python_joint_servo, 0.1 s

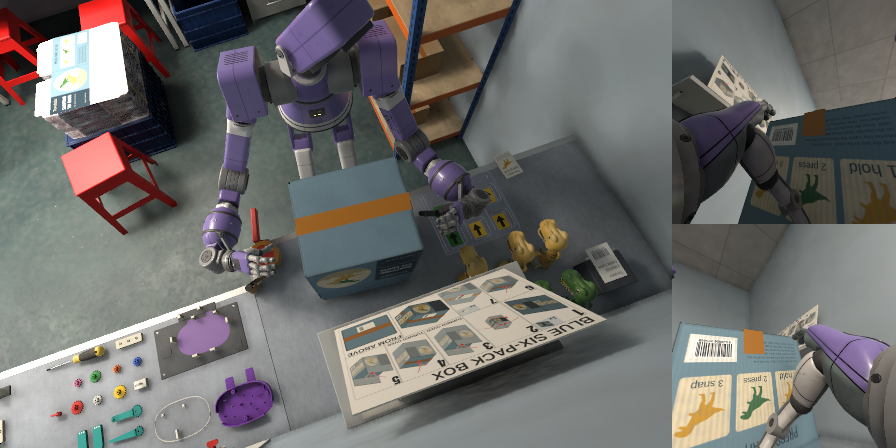R joints 45 23 8 72 130 -83 -46, 503 -190 1060, -6 99 -14, 56 15 82, 96, tips 15 -36 106, 21 129 107, 4 131 108, -13 131 104. L joints 43 17 25 72 127 -88 -44, 493 246 1074, 7 -100 1, -52 -4 -85, 96, tips 15 36 106, 21 -130 107, 4 -130 108, -12 -130 104. Torso joints 461. Base. Camera 836 5 2097, -35 -1 -94, 17 98 -8
right.servo_j([0.786, 0.410, 0.134, 1.265, 2.266, -1.447, -0.803])
right.gripper.move(0.096)
right.move_thumb(0.015, -0.036, 0.106)
right.move_index(0.021, 0.129, 0.107)
right.move_middle(0.004, 0.131, 0.108)
right.move_ring(-0.013, 0.131, 0.104)
left.servo_j([0.758, 0.296, 0.434, 1.259, 2.218, -1.540, -0.762])
left.gripper.move(0.096)
left.move_thumb(0.015, 0.036, 0.106)
left.move_index(0.021, -0.130, 0.107)
left.move_middle(0.004, -0.130, 0.108)
left.move_ring(-0.012, -0.130, 0.104)
torso.move(0.461)
base.move(0.000, 0.000, 0.000)

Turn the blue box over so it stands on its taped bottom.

right.servo_j([0.787, 0.303, 0.146, 1.226, 2.301, -1.436, -0.865])
right.move_index(0.021, 0.130, 0.107)
left.servo_j([0.752, 0.293, 0.432, 1.229, 2.217, -1.561, -0.785])
left.move_thumb(0.015, 0.037, 0.106)
left.move_middle(0.004, -0.130, 0.109)
left.move_ring(-0.012, -0.130, 0.105)
